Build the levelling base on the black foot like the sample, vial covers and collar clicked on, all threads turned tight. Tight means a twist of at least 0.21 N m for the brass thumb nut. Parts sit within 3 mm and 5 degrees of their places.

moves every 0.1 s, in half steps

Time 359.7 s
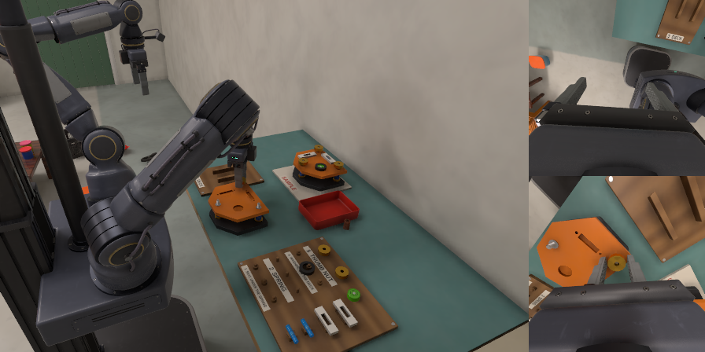C533 R486652476500600500510500600037e485564403 L401600536500600500549500413110e339554489

R498500498502390500500e530528489
R498498498500390500500
R498498498500390500500
R498498498500390500500
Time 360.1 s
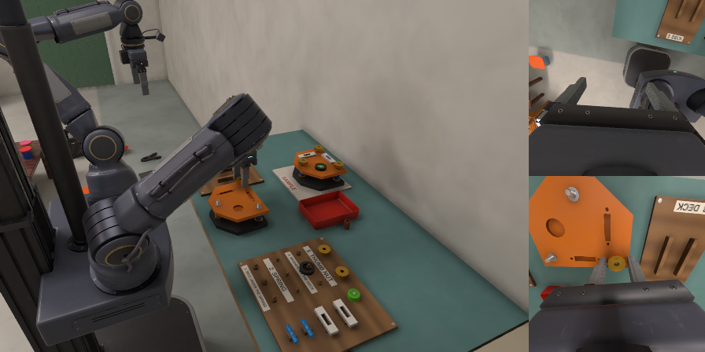C533 R486651476500600500437500578037e491569401 L401600536500600500549500413110e339554489

R500500498500396500500
R500500498500432500500
R500498498500474500500
R498498498
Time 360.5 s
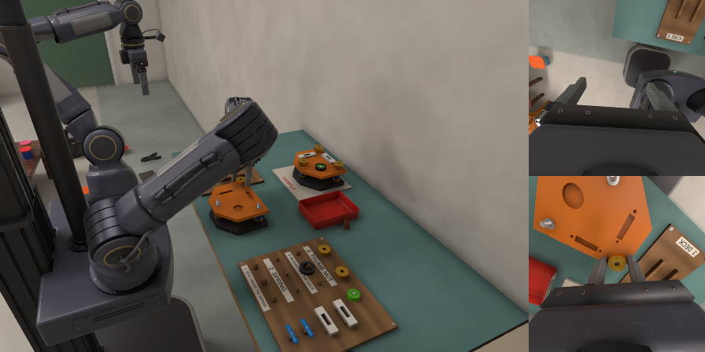C533 R486651476500600500412500547037e494573401 L401600536500600500549500413110e339554489

R498498498500500500489
hold
hold
hold
hold
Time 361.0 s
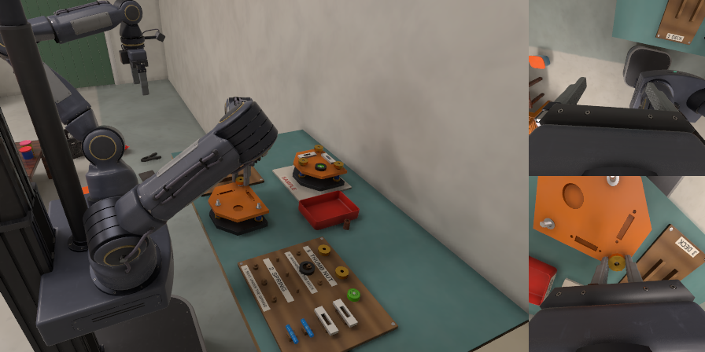C533 R486651476500600500412500547029e494573401 L401600536500600500549500413110e339554489

hold
hold
R498500498502500500496
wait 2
R498500498500544500500
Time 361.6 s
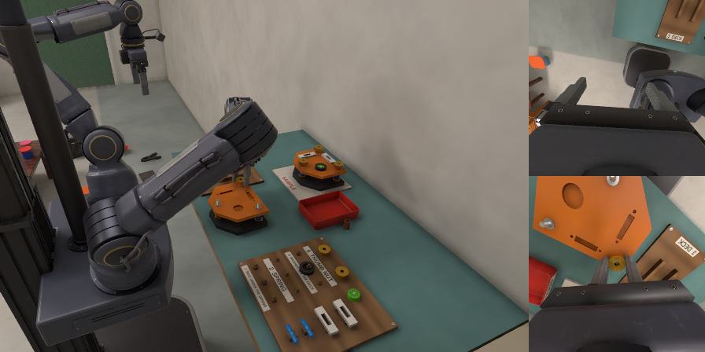C533 R486651476500600500412500548029e494572401 L401600536500600500549500413110e339554489

R498500498500588500500
R498500498500610500500e480478505
R498500498500610500500
R498500498500612500500
